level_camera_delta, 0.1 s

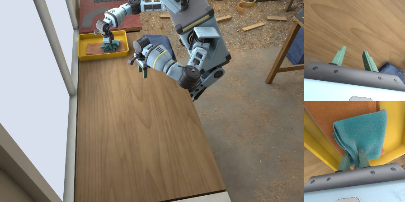R -316 1139 1576, 14 96 22, 1 -23 97, 25. L -55 984 1087, 0 100 1, -50 -1 87, 50. Base. Camera 1198, 0 75 66, 100 0 0

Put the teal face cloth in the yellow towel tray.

R500498496492500500508 L500500500 B500500500
